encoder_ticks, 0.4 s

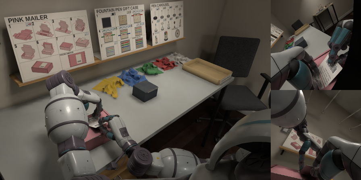R joints 33 11 -49 107 -80 -61 93, 690 45 106, 91 -3 -42, 40 -26 88, 0, tips 23 44 153, 25 67 155, 9 56 78. L joints 68 15 -27 77 68 -96 -63, 774 42 91, 0 -5 -100, 9 99 -5, 24, tips 21 -37 153, 30 -81 155, 6 -81 154. Torso joints 476. Base. Camera 109 525 763, 55 -65 -52, -72 -69 10
2426,2173,1490,3262,1142,1348,3102,0,23,44,153,25,67,155,9,56,78,2822,2214,1741,2921,2826,959,1336,24,21,-37,153,30,-81,155,6,-81,154,476,0,0,2048

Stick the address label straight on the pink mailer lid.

2425,2172,1495,3274,1155,1348,3086,16,20,30,152,23,80,155,9,54,88,2818,2213,1743,2915,2829,965,1328,29,21,-32,154,30,-81,155,6,-80,154,476,0,0,2048
